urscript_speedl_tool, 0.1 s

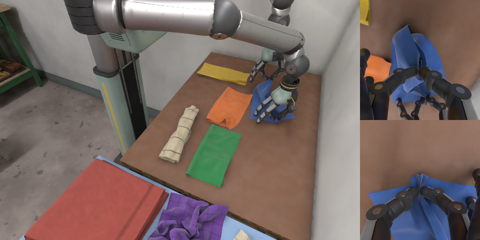R 388 611 639, 1 100 -1, -100 1 -1, 0, tips 0 -11 145, 23 80 144, 0 7 147, -23 78 145. L 389 526 804, 14 99 -3, 96 -14 -26, 0, tips 0 7 145, 23 -78 145, 0 -11 146, -23 -79 145. Base. Camera 1429, -1 70 71, 100 2 0

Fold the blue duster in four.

speedl(in_tool([0.000, 0.000, 0.000, 0.00, 0.00, 0.00]), a=5) # right
rq_move(255) # right
set_thumb([0.000, 0.000, 0.000]) # right
set_index([0.000, 0.000, 0.000]) # right
set_middle([0.000, 0.000, 0.000]) # right
set_ring([0.000, 0.000, 0.000]) # right
speedl(in_tool([0.000, 0.000, 0.000, 0.00, 0.00, 0.00]), a=5) # left
rq_move(255) # left
set_thumb([0.000, 0.000, 0.000]) # left
set_index([0.000, 0.000, 0.000]) # left
set_middle([0.000, 0.000, 0.000]) # left
set_ring([0.000, 0.000, 0.000]) # left
set_base([0.000, 0.000, 0.00])
